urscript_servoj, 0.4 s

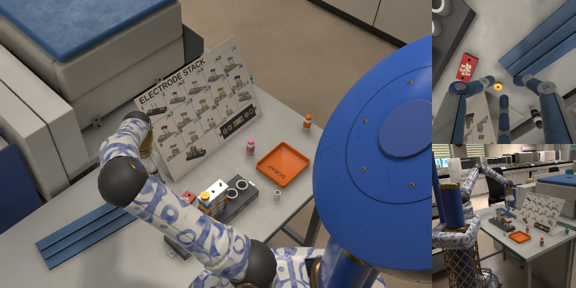R joints 13 47 -61 107 49 58 -57, 307 -373 944, 0 1 -100, 78 -62 0, 38, tips 0 -27 147, 23 14 147, -23 13 146. Torso joints 575. Base. Camera 173 466 2111, -5 -64 -77, -100 8 0
servoj([0.2200, 0.8258, -1.0584, 1.8622, 0.8630, 1.0053, -0.9883])
rq_move(187)
set_thumb([0.000, -0.027, 0.147])
set_index([0.023, 0.014, 0.147])
set_middle([-0.023, 0.013, 0.146])
set_torso([0.575])
set_base([0.000, 0.000, 0.0000])

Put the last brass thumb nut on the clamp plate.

servoj([0.4258, 0.8753, -0.9310, 1.7598, 0.8439, 0.9637, -1.4567])
set_thumb([0.000, -0.026, 0.147])
set_index([0.023, 0.014, 0.146])
set_middle([-0.023, 0.014, 0.147])
set_base([0.000, 0.000, -0.0001])
